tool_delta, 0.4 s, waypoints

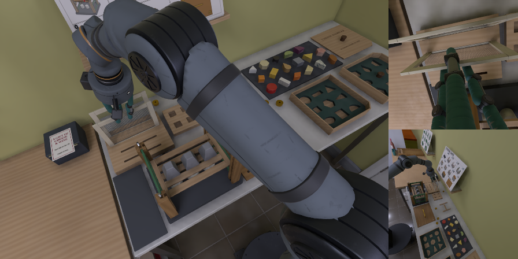R -278 509 418, -24 96 16, 52 -1 85, 31. Base. Camera 670, -7 82 56, 100 9 0

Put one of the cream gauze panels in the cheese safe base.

R500500499500500500480
